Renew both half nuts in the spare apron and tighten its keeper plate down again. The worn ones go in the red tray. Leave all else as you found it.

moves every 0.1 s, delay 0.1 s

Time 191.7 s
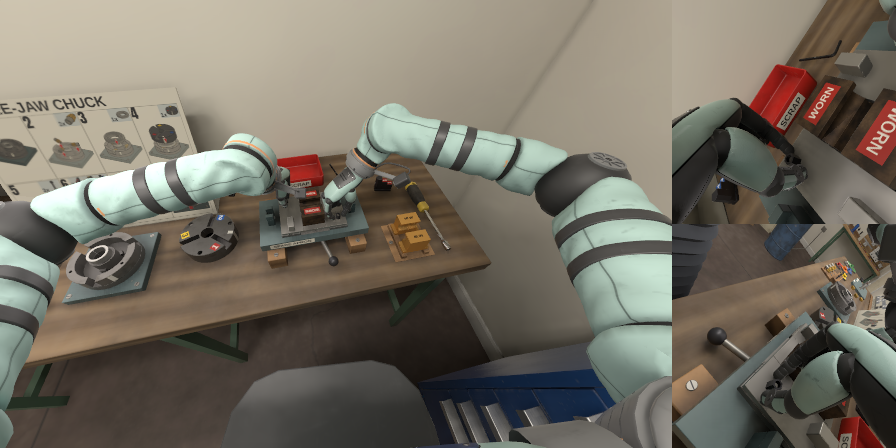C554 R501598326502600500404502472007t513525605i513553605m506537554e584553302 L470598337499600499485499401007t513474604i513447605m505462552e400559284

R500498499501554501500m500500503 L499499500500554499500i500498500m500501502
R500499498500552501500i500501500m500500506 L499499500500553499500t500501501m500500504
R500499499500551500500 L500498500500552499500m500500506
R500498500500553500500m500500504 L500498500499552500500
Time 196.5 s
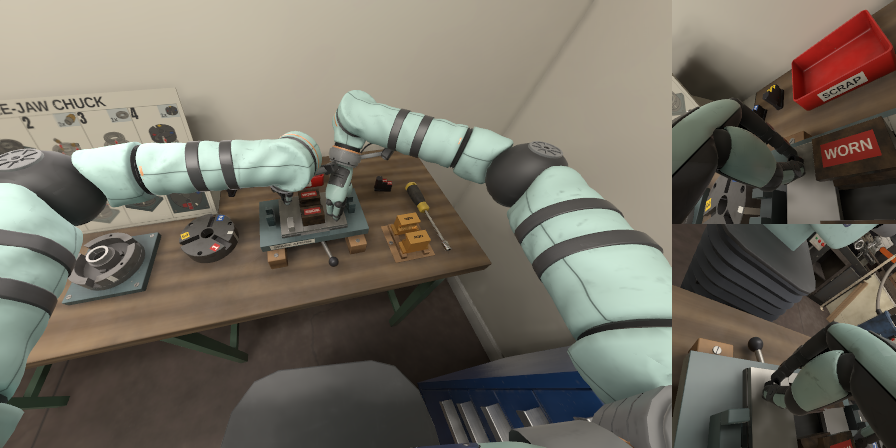C554 R501598326499600499459499409000t513530604i513548605m505538553e567552306 L469598338500600501565501424000t513470604i513452606m506463553e415547292

L501498498
Rt501510497i502490497 Lt501492498i502512496m500499499
R501498498500502499500t500505499i500496499 L501498497500502500500t500496499i501505498
R501498498500504499500t500499500i499500500 L501498497499504500500t500500499i500499500m500501500
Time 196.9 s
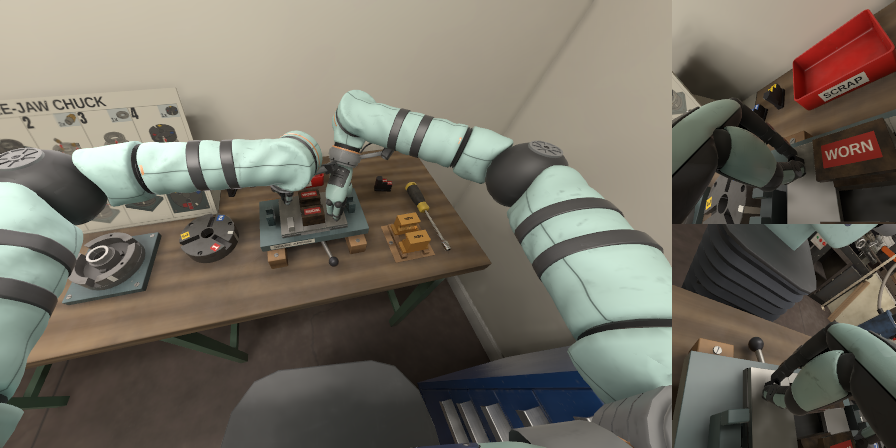C554 R501598326500600500459500409000t513530604i514548606m505538553e567552307 L469598338500600501565501424000t513470604i513452606m506462553e415547292

R501498498501511500500i499501500 L501498498499511500500t500501500i500499500m500501501
R501498498501521500500t501498500i500502500 L501498498500521500500t500502500i500499500
R501499498500534500500t501498500i500502500 L500499498500534500500t500503500i500499499
R500499499500546500500t501496500i500504500 L500499498499546500500t500504500i499497499
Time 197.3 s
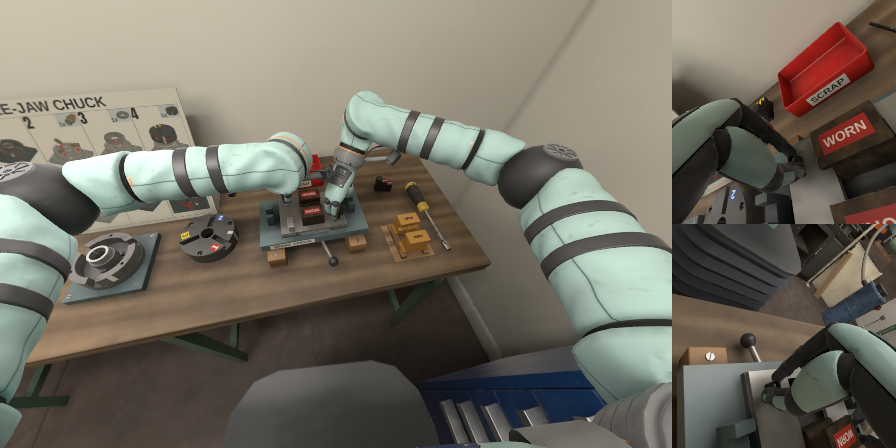C554 R501598326501600500437501422004t513527605i513550606m505538553e571552306 L469598338500600500544500410003t513471604i513449607m506463553e411550291

R500498499501553500500t500496500i500505500m500498503e539494488 L500499498500552500500t500505500i499494499m500501503
R501498499501554500500t499498500m500498504 L500499499500554500500t500503501i500495499m500501506
R501499499500554501500m500499507 L499498499500554500500t500501500i500498499
R500499499500553501500 L499498499500554499500i500501500
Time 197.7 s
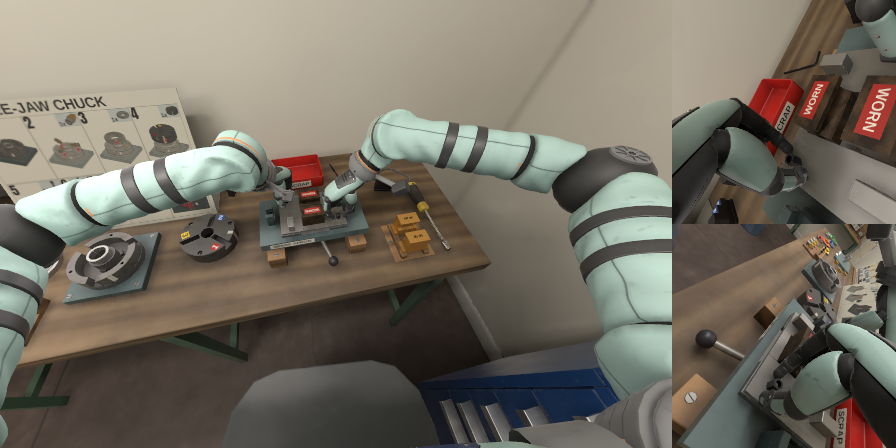C554 R501598326502600500400502491008t513524605i513554606m506536556e588549301 L469598338498600499467499406009t513476605i513444605m506464557e397559282

R500499498501552501500 L499499500499553499500m500500502
R500498499501552500500m500501503 L500499500499552499500m500500502
R500498500500553501500m500500502 L500499500500552499500
R499498500501554501500 L500499500500553499500t500501500m499500502
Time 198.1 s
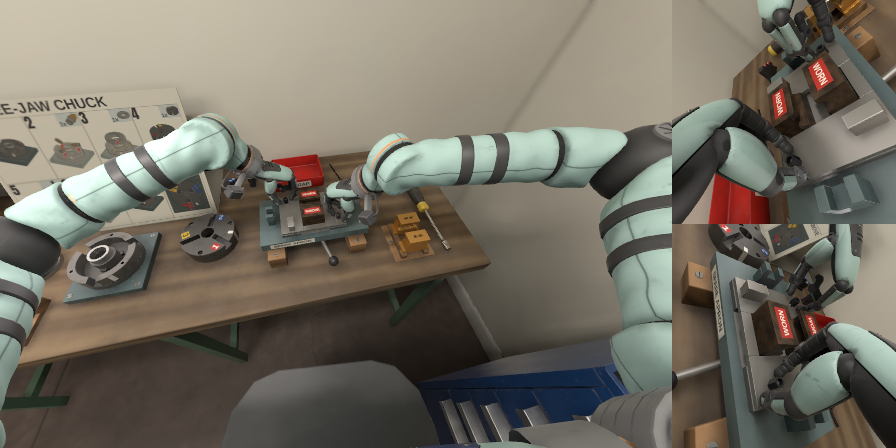C554 R501598326502600499424502565009t513524605i513555606m506536561e592540299 L469598338499600499409498459008t513475604i513445605m506464560e395562280

R499498500501554500500 L501498499500554500500
R500498500501554499500 L501498498500555500500m500499501
R500498500501554499500e447475511 L501498498500554500500m500499501
R500498499501554499500 L501498498500554500500
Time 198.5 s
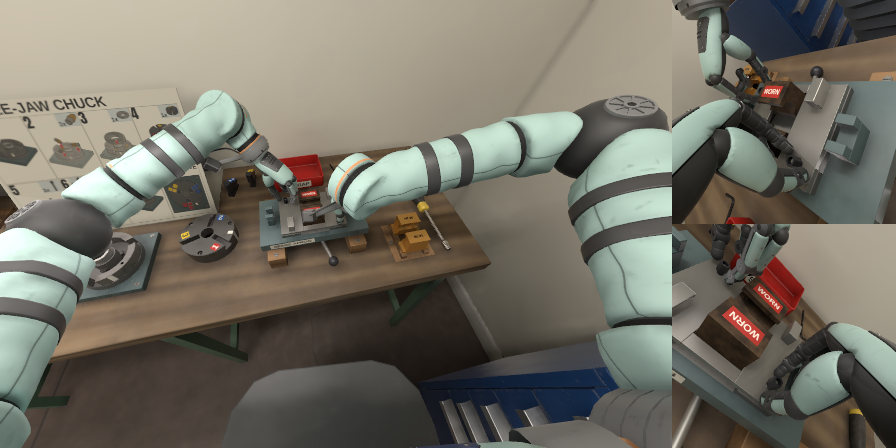C554 R501599326500600499496501600009t513524605i513555606m506536562e578536304 L469598338500600500408500539009t513476604i513445605m505464562e408562287

R500497499501540498500 L500498498500540501500
R501497499501518498500 L500498498501517502500
hold
L501498499500500501500
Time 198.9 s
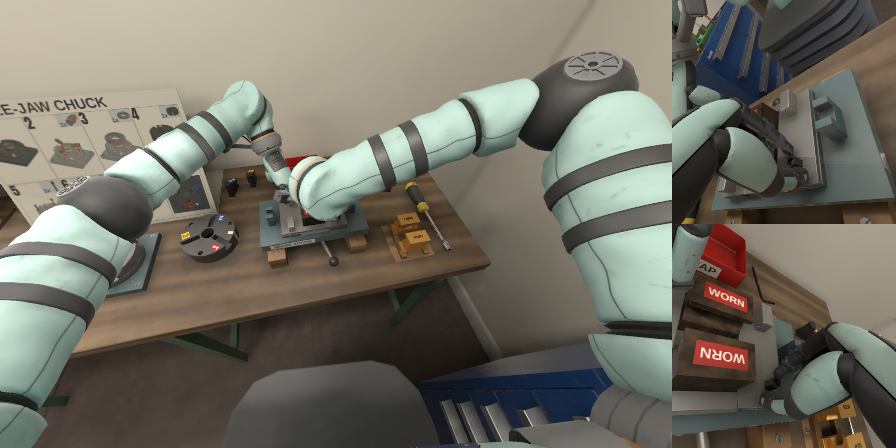C554 R501598326500600500541500591009t513524605i513555606m506536562e561527306 L469598338500600500435500576009t513476604i513445605m505463562e423558294

R500498499
hold
Rt500501500i500498500 Li500501500
Rt500505500i500493500 Lt500496500i501506500
hold
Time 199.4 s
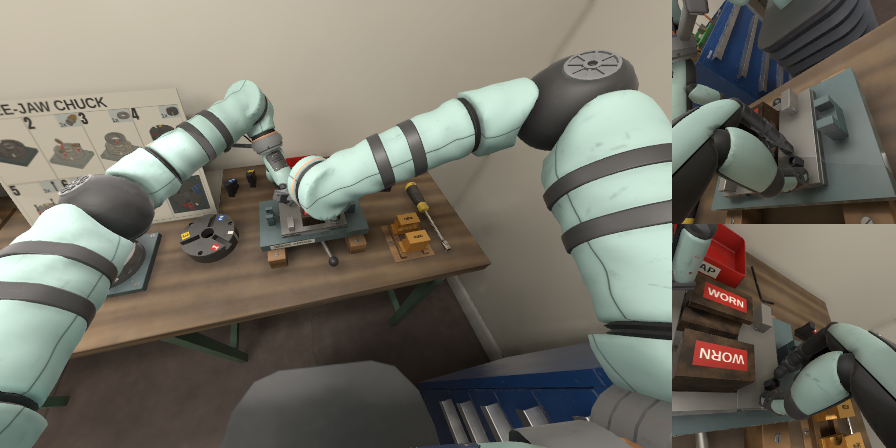C554 R501598326501600500541499591009t513524605i513555606m506536562e560526306 L469598338499600500435500576009t513476604i513445605m505463562e423557294

Rt500505500i500493500 Li501506500
Rt500505500 Lt500496500i501506500
Rt500505500i500498499 Li501506500
Rt500502499i501494498 Lt500496500i500501499
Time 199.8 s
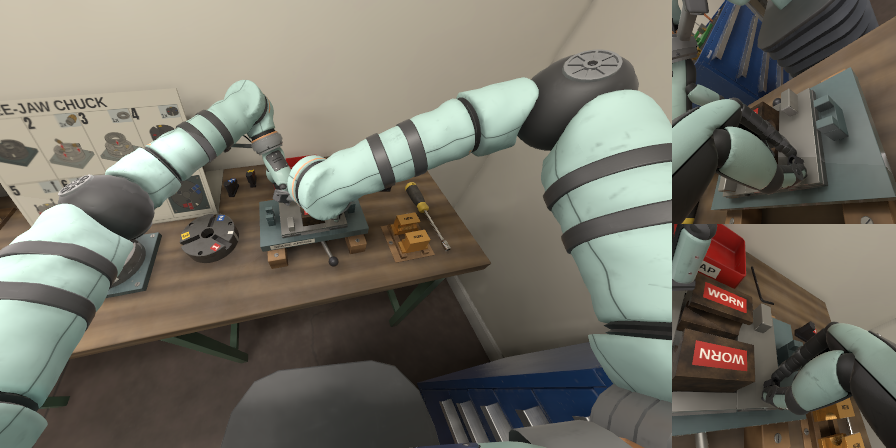C554 R501598326501600500541499591001t513529605i513549607m506536562e560526306 L469598338499600500435500576002t513472604i514451606m505463562e423557294

Rt501506498i502489497m500500499 Lt500498499i500505498
Rt501509496i503485495m500500497 Lt501494498i501509497m500500498
Rt501511496i503485495 Lt501490496i502513495m500500497
Rm500500497
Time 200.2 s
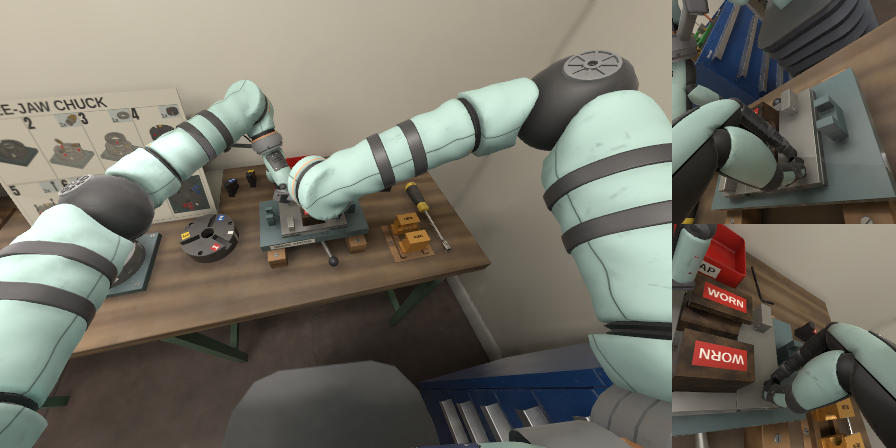C554 R501598327501600500541499591000t513530605i514548606m506536561e560526306 L469598338499600500435500576001t513471604i513452606m505463562e423557294

R499499498500486500500i501486495m500500497 L499499498500487500500i502513495m500500497
R499499498499465500500 L499499498501466500500t501490497i502512496m500500497
R499499498499453501500m500500497 L499498498501453500500
R499499498500450501500 L499498498500449500500m500500497
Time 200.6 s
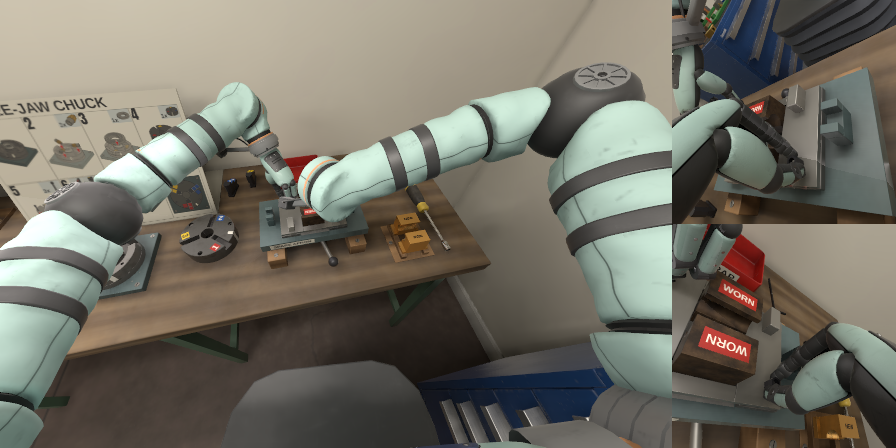C554 R501598326501600500517500598000t513531604i513548606m506536557e567530306 L469598338499600500419499558000t512471604i514454606m505463558e416560291

R500499498500449500500 L499499498501448500500
R500499498500448500500t502509497m500500498 L499499498501448499500
R500499497500448501500 L498498498501448499500m500500498
R500499497499448501500 L498499498501449499500e481495488
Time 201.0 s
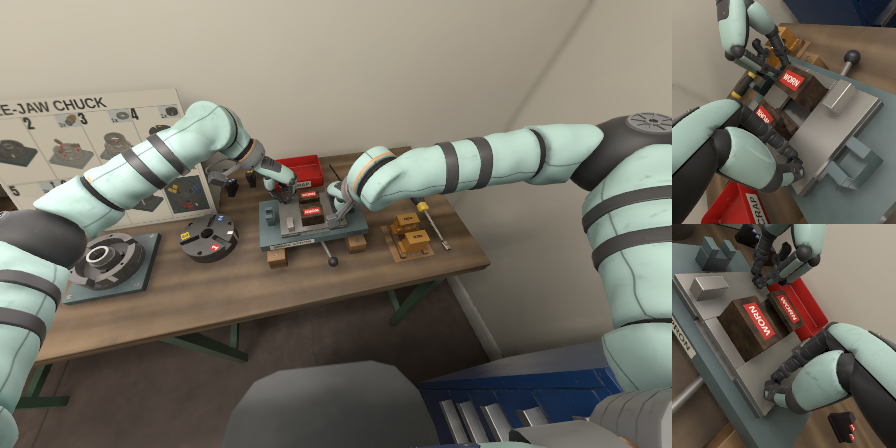C554 R501598326502600500444501583000t512531604i513549606m506536555e587540301 L469598338498600500401498483000t511471604i514453606m505463556e399563282

R500499498499448501500 L499499498501449499500
R500499498500449501500m500501499 L499499498501449500500m500499498
R500499498500449501500 L499499498501449500500
R500499498499448501500 L499499497501448500500
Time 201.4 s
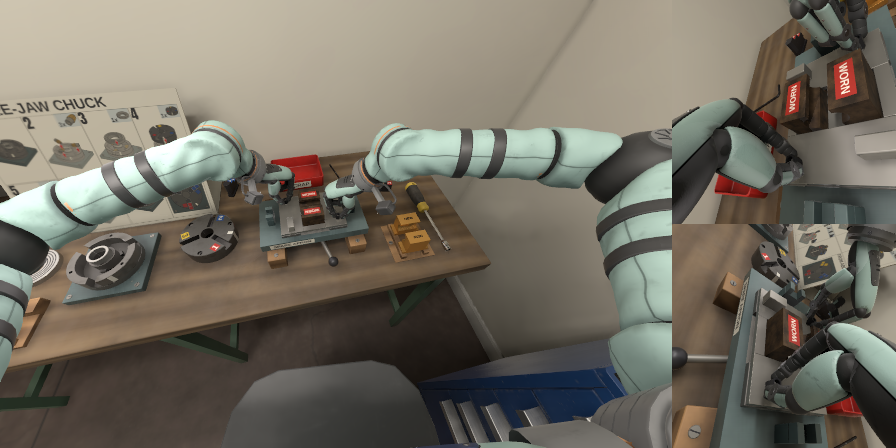C554 R501598326501600500402501519000t512531604i513549607m506537554e592543299 L469598338499600499441499419000t511469604i513452606m505463554e394559279

R500499498499448500500 L499498497501448500500
R500499498500449500500 L500498498501448500500t503493498
R500499497500449500500 L500499497500448500500
R500498497500449500500 L500498497500449501500
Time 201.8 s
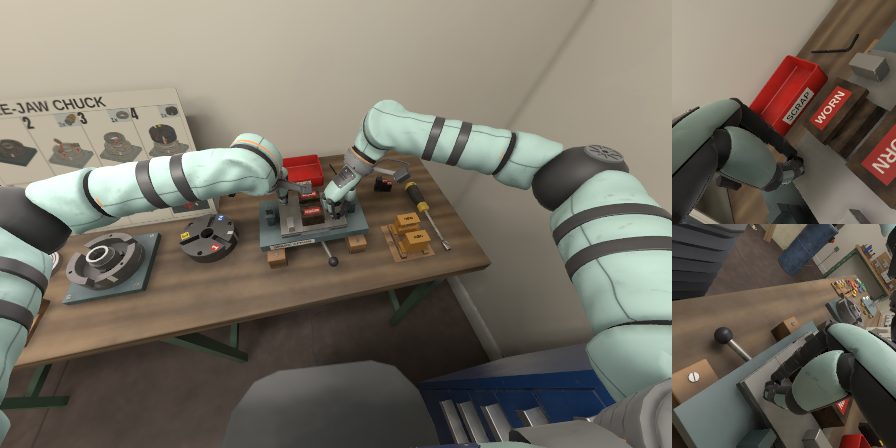C554 R501598326500600500418500443000t512530604i513548606m506537553e580551304 L469598338500600499517499401000t513469604i513452606m505462553e403554286

R500498498500462500500 L501498498501463501500
R501499498500484499500 L501498498501484501500
L500498497500496501500
hold
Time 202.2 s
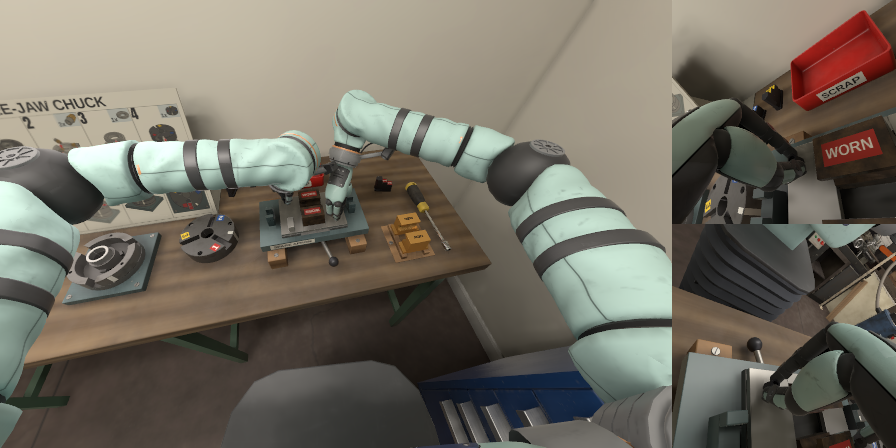C554 R501598326500600499459499409000t513529604i513547606m506537553e567551307 L469598338500600500564500423000t514470604i513452606m505462553e415546292

L500498498500500500500t499492497i502514495
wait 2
L501498498
Rt503512496i502488495
Rt502507498i501494498 L501498497500501500500t499495499i501507498
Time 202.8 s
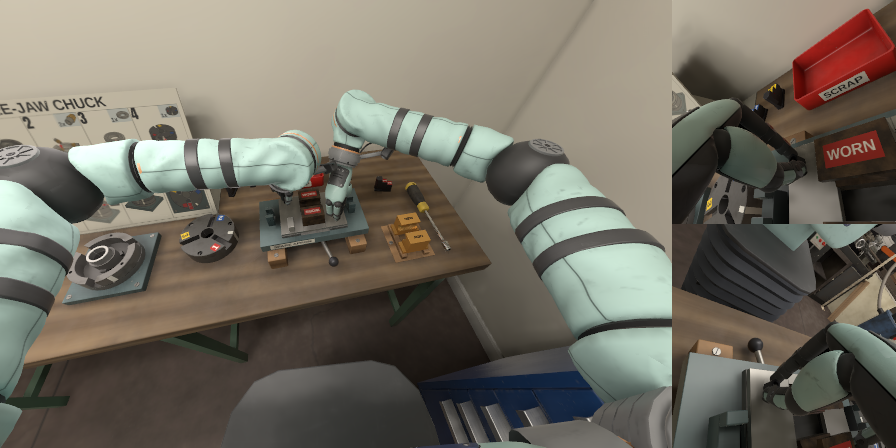C554 R501598326500600499459500409000t512529604i513546606m506537553e567551307 L469598338500600500565500424001t514471604i513453606m505462553e415546292

R501499499500503500500t500501500i500499500 L501499497500503500500t500499500i500501500
R501499499500509500500t500499500i500501500 L501499497500508500500t500501500i500499500
R501499498501519500500t500498500i500501500 L501499497500518500500t500502500i500499500
R501499498501531500500t500498500i500502500 L501499498500530500500t500503500i500499499
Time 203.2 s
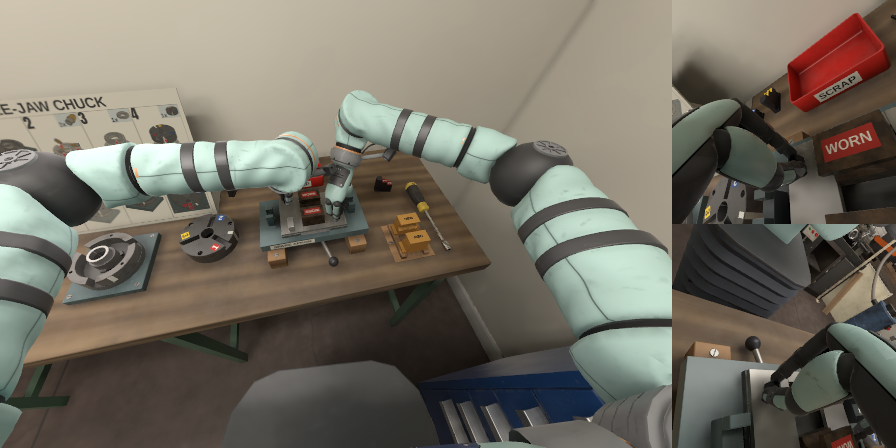C554 R501598326500600499450500413003t512528605i513548606m506537553e568551307 L469598338500600500557500418002t514471604i513450607m505462553e414547292

R501498499500543500500t500497500 L501499498499543500500t500504500i500499499
R501498499500551500500t500494500i499508499m500499502 L500499499499551500500t500505500i500495498m500500502
R500498499500554500500t500496500i499506499m500500504e536489487 L500498499500553499500t499503500i500495498m500501506
R500499499500554500500t500499500m500500503 L500498498501554499500t499501500m500501504
